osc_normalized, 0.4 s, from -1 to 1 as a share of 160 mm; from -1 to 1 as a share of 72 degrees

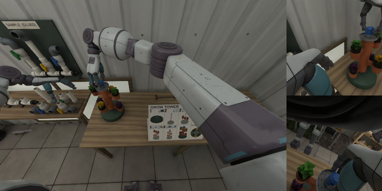R 628 262 367, -1 2 -100, -98 17 1, 40, tips 21 28 153, 30 89 155, 6 89 154. L 613 541 281, -22 -37 -90, -87 50 0, 119, tips 22 14 152, 30 -130 154, 6 -130 154. Base. Camera 133 -1 785, 66 -3 -75, -4 -100 0

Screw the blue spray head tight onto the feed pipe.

[0.001, 0.004, 0.005, 0.001, -0.002, 0.033, 0.72, 0.007, 0.075, -0.016, -0.006, -0.046, -0.010, 0.000, -0.012, -0.004, 0.000, 0.000, 0.000, 0.000, 0.000, 0.000, -1.00, 0.000, 0.000, 0.000, 0.000, 0.000, 0.000, 0.000, 0.000, 0.000, 0.000, 0.000, 0.000]
